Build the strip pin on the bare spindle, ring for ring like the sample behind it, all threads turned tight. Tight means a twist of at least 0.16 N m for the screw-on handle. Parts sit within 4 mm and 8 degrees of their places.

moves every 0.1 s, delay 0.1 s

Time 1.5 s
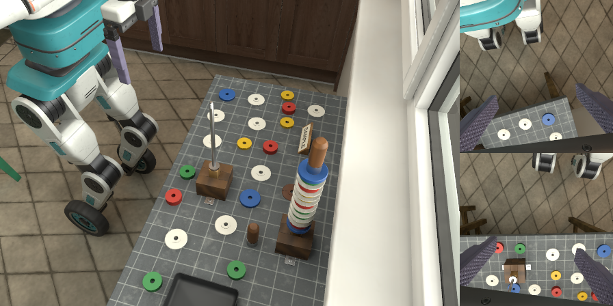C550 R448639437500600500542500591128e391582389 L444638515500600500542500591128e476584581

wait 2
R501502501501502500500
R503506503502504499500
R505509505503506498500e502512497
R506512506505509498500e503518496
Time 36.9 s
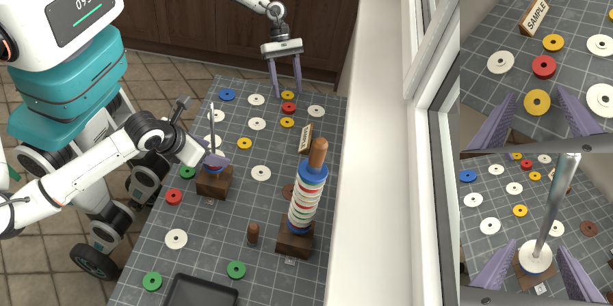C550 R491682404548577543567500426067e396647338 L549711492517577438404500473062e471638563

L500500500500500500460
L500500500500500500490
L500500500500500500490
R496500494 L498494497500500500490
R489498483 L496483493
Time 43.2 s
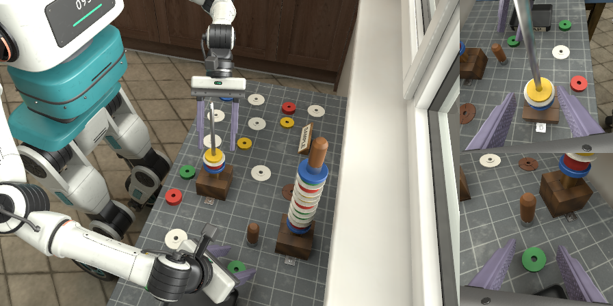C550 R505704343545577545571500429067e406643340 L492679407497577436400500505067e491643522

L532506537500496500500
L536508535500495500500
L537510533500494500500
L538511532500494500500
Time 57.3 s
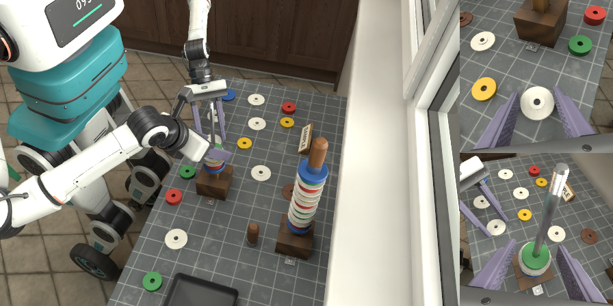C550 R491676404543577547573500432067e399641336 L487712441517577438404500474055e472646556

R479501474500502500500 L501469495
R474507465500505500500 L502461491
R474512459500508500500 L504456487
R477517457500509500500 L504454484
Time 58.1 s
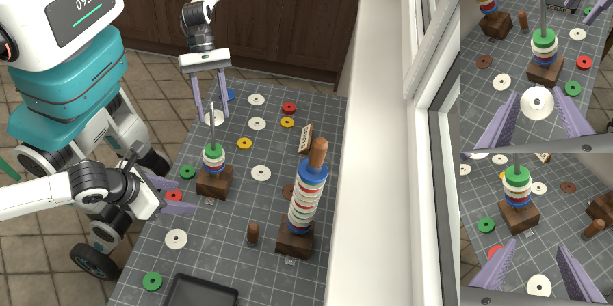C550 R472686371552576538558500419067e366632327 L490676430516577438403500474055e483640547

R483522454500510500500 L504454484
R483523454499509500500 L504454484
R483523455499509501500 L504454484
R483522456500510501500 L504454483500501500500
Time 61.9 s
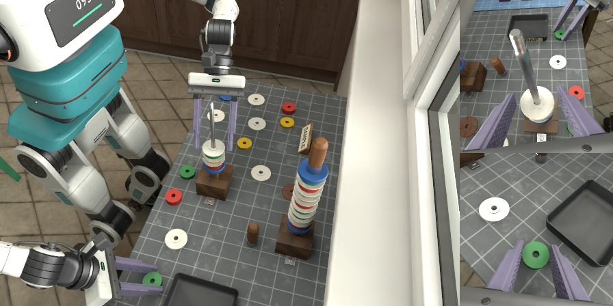C550 R458712335561576522535500406042e351625328 L490673400494577436400500510068e493640516

R500498501500500500490 L500500502
R501488503500500500490 L502500514
R503475507500500500490 L505501528500499500500
R507464516500499500500 L510506540500498500500
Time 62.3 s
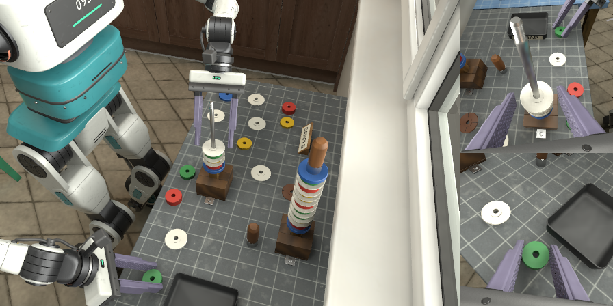C550 R459708336561576522535500406042e351624328 L490673404494577436400500509068e493640518

R510460524 L514512546500497500500
R512459527500498500500 L517516548500496500500
R512459529 L518519548500495500500
R513460531501498500500 L518520547500495500500
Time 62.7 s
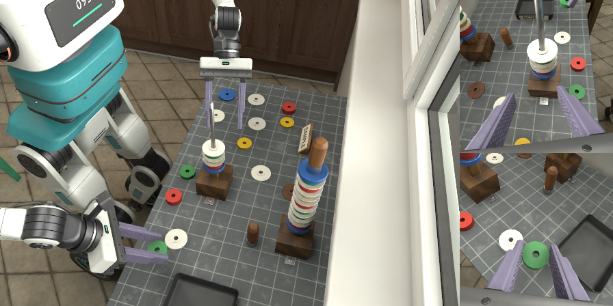C550 R463690346560577523537499407042e350618327 L497679425498577436400500504068e488639539

R514461533501498500500 L518520547500495500500
R514462533500498500500 L519520547500495500500
R514462532500498500500 L519520548501496500500e480481534
R514461531e526510497 L518519548501496500500
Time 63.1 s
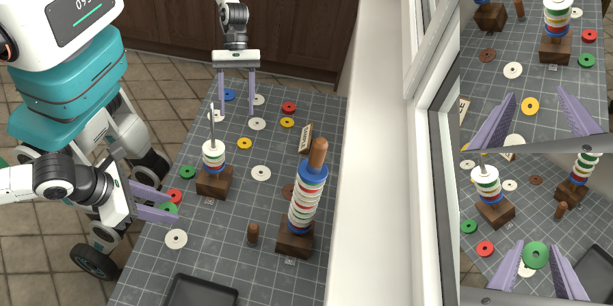C550 R469673361559577524539499408042e355620326 L506688446503576436400500496068e478634558

R513460530501498500500 L518519548500495500500
R512459530 L518519548500495500500
R512459530500498500500 L518520548500495500500
R513460530500498500500 L519520547500495500500
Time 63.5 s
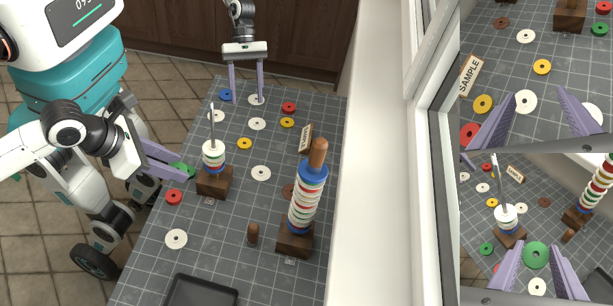C550 R475655374558577526541500409042e369625325 L514696467507576436401500489068e470625570

R514461531500498500500 L518518544501496500500
R515463532500498500500 L514514535501497500500
R517467534500498500500 L510510525500497500500
R520475536 L505505513
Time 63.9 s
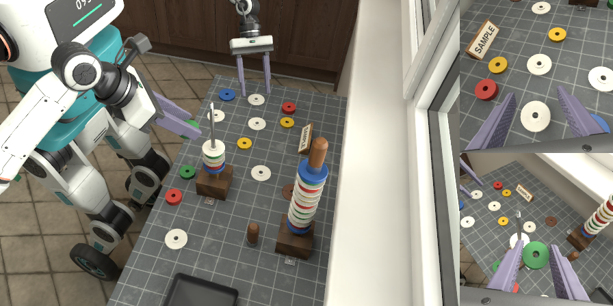C550 R481637388557577528544500410042e391624327 L521703485511577437401500483068e465620575

R522484536501498499500 L501502504
R519494528
R513501517
R507501508
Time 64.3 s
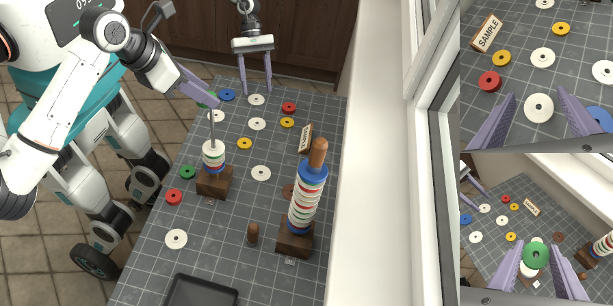C550 R490632402557577529546500411042e410621334 L522704487512577437402500482068e464620575

R502501503
hold
hold
hold
hold
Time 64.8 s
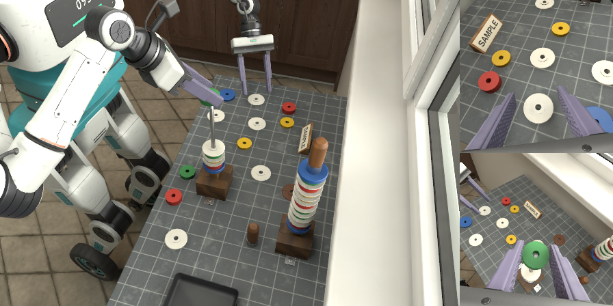C550 R491632403557576530546500411042e412622335 L522704487512577437402500482068e464620575

R501501499 L500509501
R502503499 L500518501
R502505500 L500519501
R501508500500499500500 L500514501
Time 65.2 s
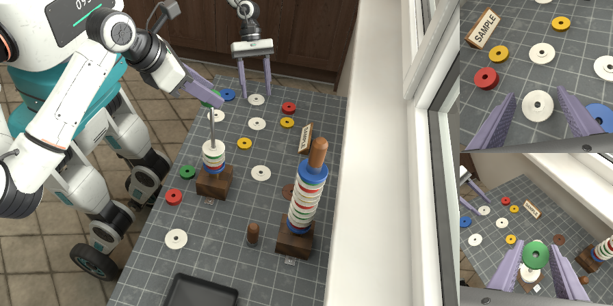C550 R492633403557576530546500411042e412622335 L522709487511577437402500482068e464622574

R500512500500497500500 L500508500
R499518501500494500500
R499528501500492500500
R499536500500490500500
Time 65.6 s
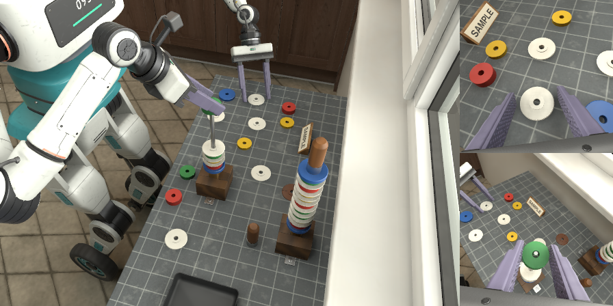C550 R492640403555577533551500414042e410625335 L522712487512577437402500482068e465624574

R500542500500490500500
R500544501500490500500
R499542500500490500500
R499537500500490500500
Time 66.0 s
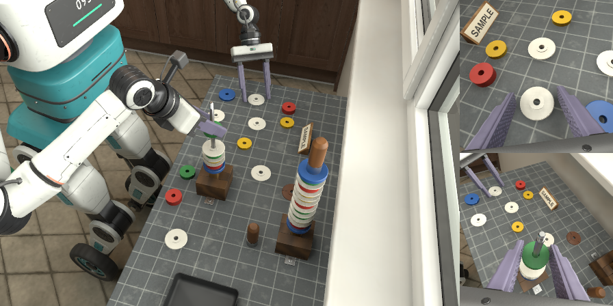C550 R492659403549577541564500423042e403634334 L522712487512577437402500482068e465624574

R500528500500492500500
R500519500500494500500
R499510501
R500503501499499500500
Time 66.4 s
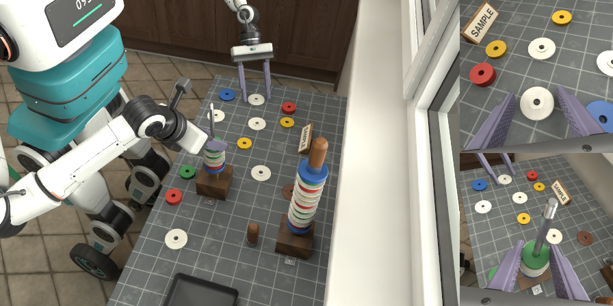C550 R491670403544576547573501431042e400639335 L522712487512577437402500482068e465624574

R500500500
R500499500500500500500
R500499500501500500526 L500500500500500500460
L500500500500500500460
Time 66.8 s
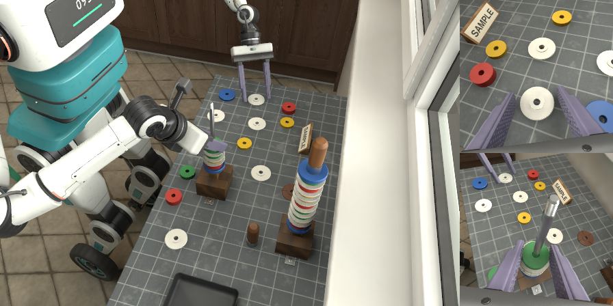C550 R491670404544577547573500432042e400639335 L522712487512577437402500482068e465624574

L500500500500500500460
hold
hold
L500500500500500500460
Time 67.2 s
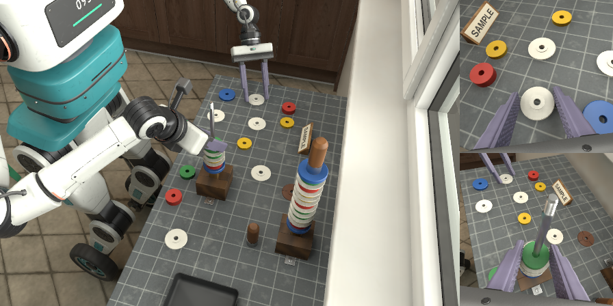C550 R491670404544577547573500432042e400639335 L522712487512577437402500482055e465624574

L500500500500500500490
L500500500500500500490
R498500498 L500498500500500500490
R492500492 L499488497
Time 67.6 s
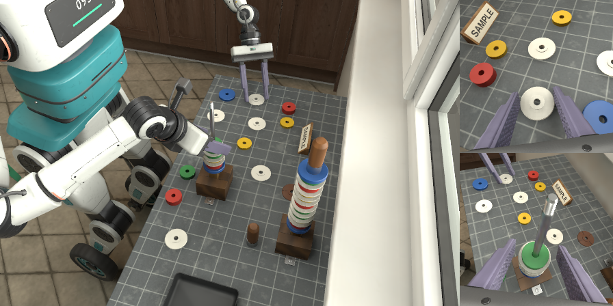C550 R491670404544577547573500432068e400639335 L522712487512577437402500482055e465624574

R485502485500502500500 L497475492
R479510480500505500500 L493465483
R476519479500508500500 L490461474
R476529484500511500500 L488462468
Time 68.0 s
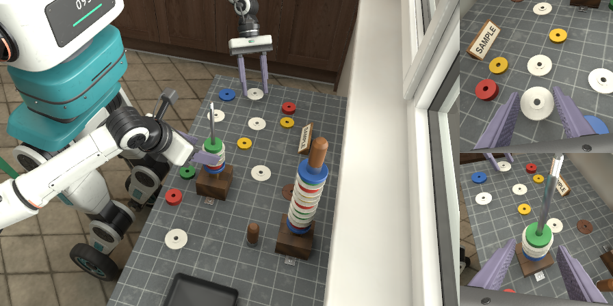C550 R484673397546577545569500428068e391639332 L520700482512577437402500482055e464620575

R477536490500512500500 L487464465
R477539495500511500500 L487465464499499501500
R477538497500511500500 L486465464
R478537499500511500500e476504502 L486466463
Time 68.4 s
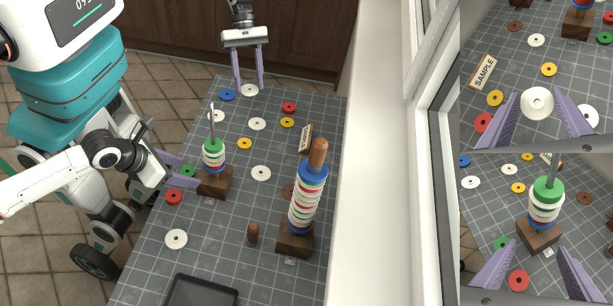C550 R473689393554576536555500417068e374640330 L514684466512577437402500481055e467620573

R480535500500509500500 L487466463e520510482
R484528500500507500500 L486465464500499500500
R489519500499505500500 L486464465
R495509500 L486464465
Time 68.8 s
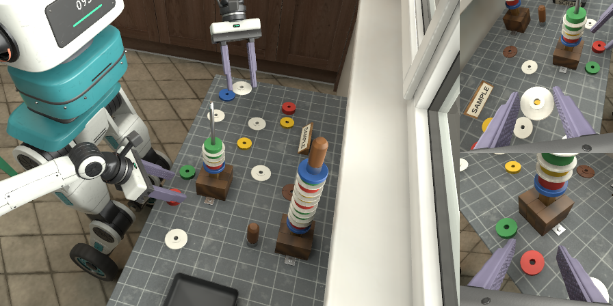C550 R465703393558576528544500410068e364642332 L507668450513577437402500480055e475624565

R499503500500501501500 L487463466
L487463466
L486463466
L486464466499499500500
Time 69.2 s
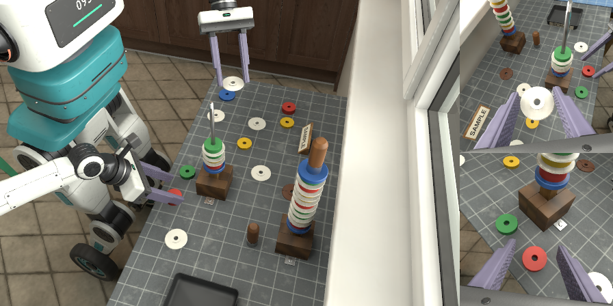C550 R465704393558577527542500409068e363644333 L501651435513577437402500480055e487626550

L486465465
L486468462
L487472459500499500500
L488480457
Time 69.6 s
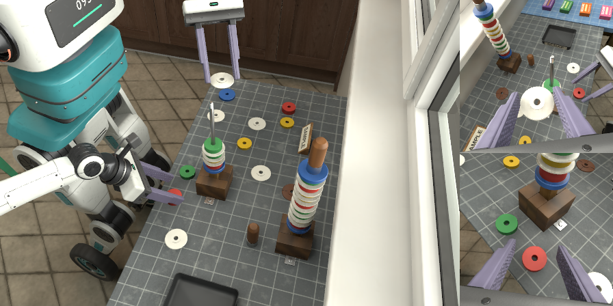C550 R465704393558577527542500409068e363644333 L495636419514577437402500479055e497622529

L488488458
L492495467499499500500
L495501479
L498502490
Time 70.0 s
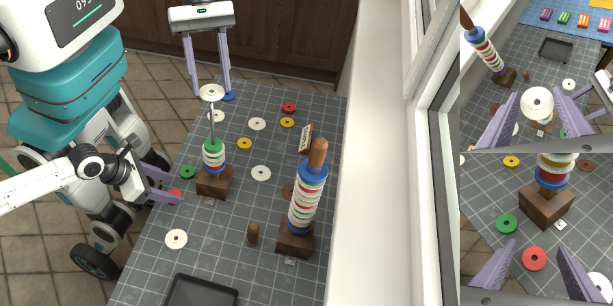C550 R465704393558577527542500409068e363644333 L490632402515577438403500477055e500616508

hold
hold
hold
R500508500 L501502498
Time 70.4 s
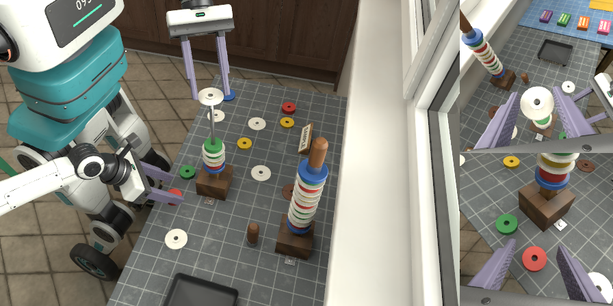C550 R465704393558577527542500409068e363644333 L490632401515576437403500477055e500617506

R500516500 L501504497
R500518500 L501506498
R500514500 L500508499500501500500
R499508500 L500515500500505500500
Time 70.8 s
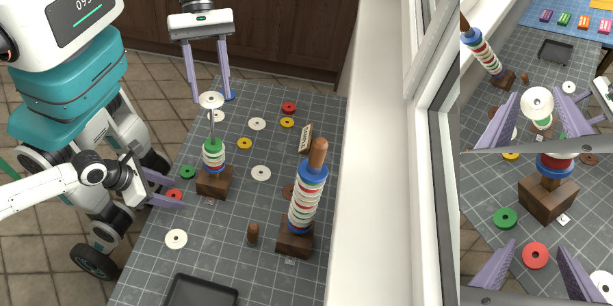C550 R465711393558577527542500409068e363646334 L490634400514576437403500478055e500618506

R500502500 L499523500500509500500
L499535500500512500500
L499545500500513500500
L499549500500513500500
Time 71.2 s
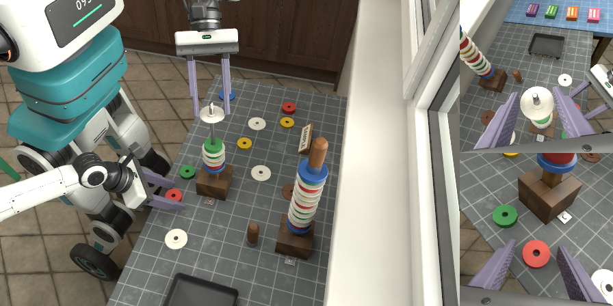C550 R465712393558577527542500409068e363647335 L490647400505577436400500492055e499624510

L499547500500513500500
L499536500500512500500
L499525501500510500500
L500512501500506500500
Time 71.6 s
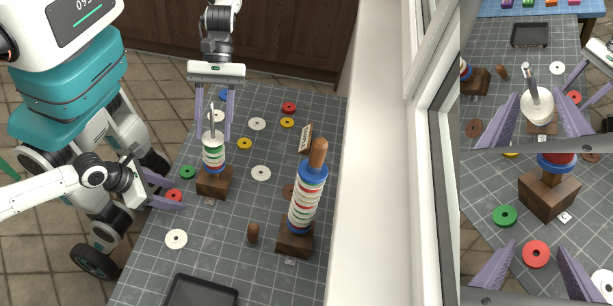C550 R465712393558577527542500409068e363647335 L489665400492577436401500512055e496634515

L500503500
L500500500
hold
R500500500500500500460 L500500500500500500513
R500500500500500500460
R500500500500500500460
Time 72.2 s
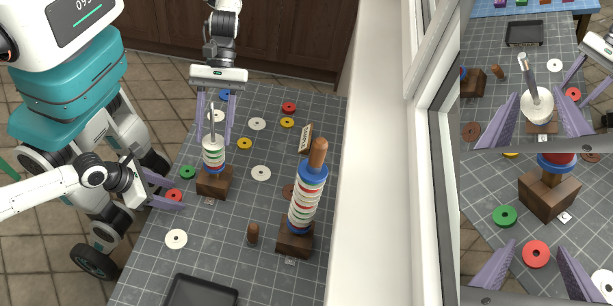C550 R465712393558577527542500409068e363647335 L489667400490577436401500515055e495636515

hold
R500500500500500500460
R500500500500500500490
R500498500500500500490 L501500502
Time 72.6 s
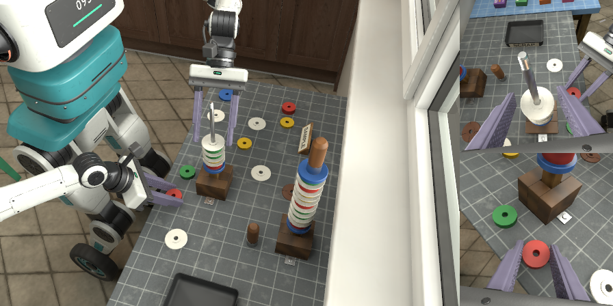C550 R465712393558577527542500409042e363647335 L489667400490577436401500515068e495636515

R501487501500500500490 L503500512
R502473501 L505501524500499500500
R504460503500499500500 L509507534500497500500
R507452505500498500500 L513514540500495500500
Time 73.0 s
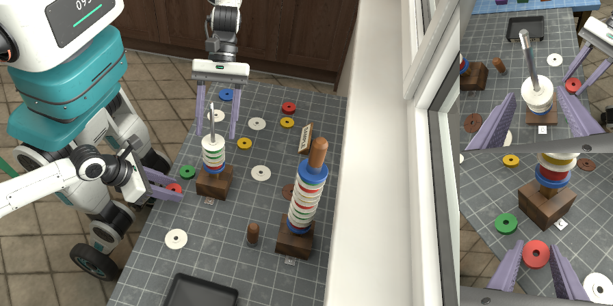C550 R465703393558577527543500410042e363645333 L491668407491576436401500514068e495636521

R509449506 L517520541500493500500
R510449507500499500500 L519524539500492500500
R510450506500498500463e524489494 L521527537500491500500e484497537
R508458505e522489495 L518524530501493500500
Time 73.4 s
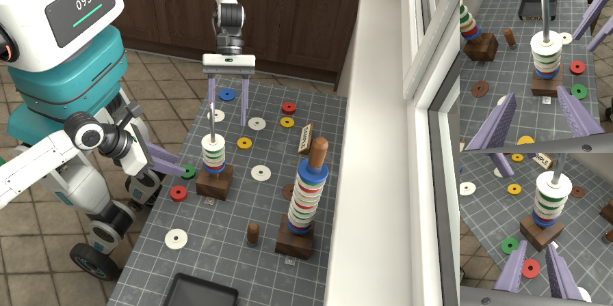C550 R469681396558577528545500411022e371641331 L499677425499576435400500502068e489637540

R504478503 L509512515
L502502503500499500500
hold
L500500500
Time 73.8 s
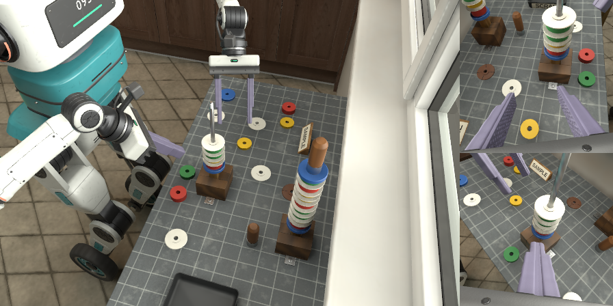C550 R471672396557577529545500411000e377638329 L503682431502576436400500497068e485636547

R500503500500500500540 L501501502
R498513499500500500540 L505507508500499500500
R497525498500500500540 L510513516500498500500
R496537497500501500540 L516519524500496500500
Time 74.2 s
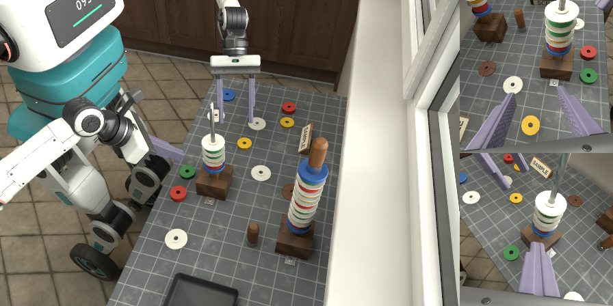C550 R470676396557577529546500411003e375639330 L505684434502577436400500496068e484636549

R495545496500502500540 L520523530500494500500
R494547496500502500532 L521525532500492500500
R495544497 L521526533500491500500
R496534498500501500500 L520525532500491500500
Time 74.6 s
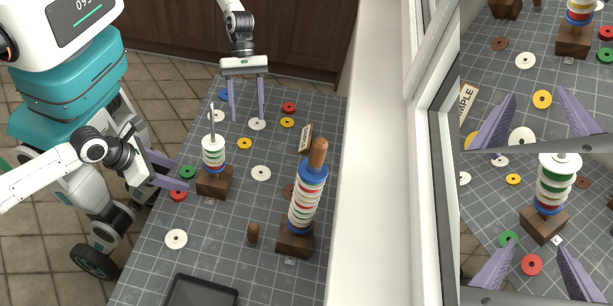C550 R468696395558577528544500410068e369643332 L513694447509577436401500486068e479634557

R497523498 L518522529500491500500
R498511499 L514517522500493500500
L510512515500496500500
L505506507501498500500
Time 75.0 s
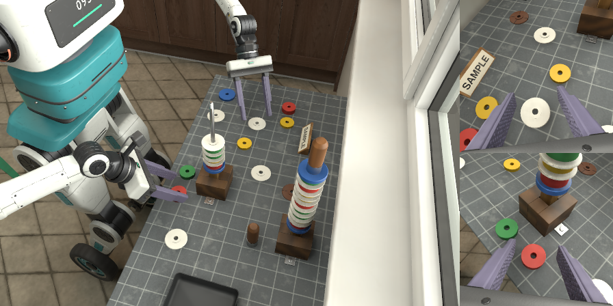C550 R467704394558577528543500410068e366646334 L521703458516576437403500475068e474633563

hold
L500500500
L500500500
R501502500
R502509501
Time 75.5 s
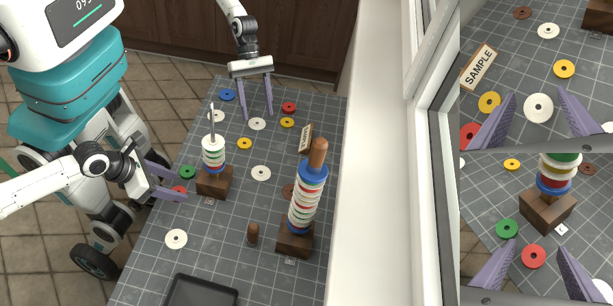C550 R467704394558577528543500410068e366646334 L522704459517577438403500474068e474633563

R502516503
R501517503500501500500
R501514501
R500507500
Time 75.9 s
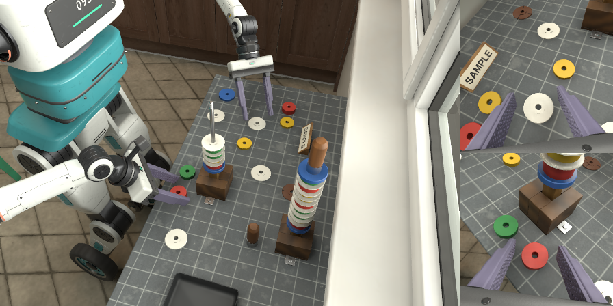C550 R468710395558577527542500409068e366649336 L522704459517577438403500474068e474633563

R500502500
hold
R500500500
R500500500500500500460
R500500500500500500460
R500500500500500500460
